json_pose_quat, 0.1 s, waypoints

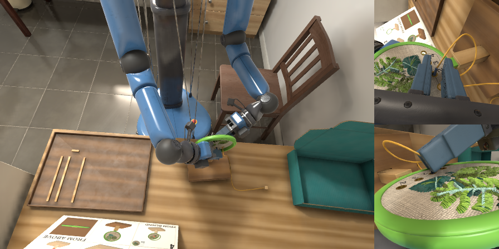R 577 61 163, -5 77 -63, 6 63 77, 3. L 526 70 162, 33 -82 -46, 5 50 -86, 20. Base. Camera 786 -133 857, -44 14 -89, 19 98 6
{"right": {"position": [0.577, 0.061, 0.163], "rotation": [0.033, -0.016, -0.903, -0.428], "gripper": 0.003}, "left": {"position": [0.526, 0.070, 0.162], "rotation": [0.157, -0.063, 0.853, -0.494], "gripper": 0.020}, "base": [0.000, 0.000, 0.000]}

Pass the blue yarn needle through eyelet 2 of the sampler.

{"right": {"position": [0.594, 0.060, 0.162], "rotation": [0.037, -0.014, -0.905, -0.423], "gripper": 0.000}, "left": {"position": [0.515, 0.084, 0.175], "rotation": [0.164, -0.064, 0.850, -0.496], "gripper": 0.030}, "base": [0.000, 0.001, 0.000]}
